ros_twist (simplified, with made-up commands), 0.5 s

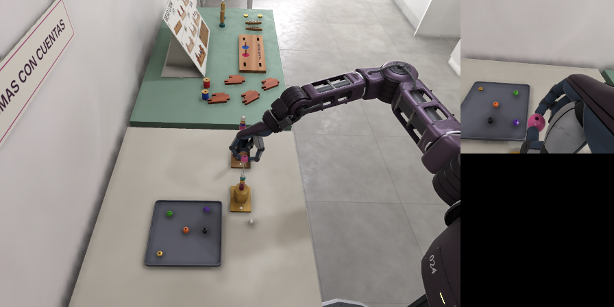R 510 -283 187, 7 56 -83, 98 -18 -4, 8, tips 15 24 90, 15 52 92, 6 37 54, -9 35 48, -18 35 44. Base. Camera 481 272 832, 8 -66 -74, -99 -15 3

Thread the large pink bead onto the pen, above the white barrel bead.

twist: {linear: {x: 0.000, y: 0.000, z: -0.012}, angular: {x: 0.00, y: 0.00, z: 0.00}}
gripper: {position: 0.000}
thumb: {thumb_x: 0.000, thumb_y: 0.000, thumb_z: 0.000}
index: {index_x: 0.000, index_y: 0.000, index_z: 0.000}
middle: {middle_x: 0.000, middle_y: 0.000, middle_z: 0.000}
ring: {ring_x: 0.000, ring_y: 0.000, ring_z: 0.000}
little: {little_x: 0.000, little_y: 0.000, little_z: 0.000}
cmd_vel: {linear: {x: 0.000, y: 0.000}, angular: {z: 0.000}}
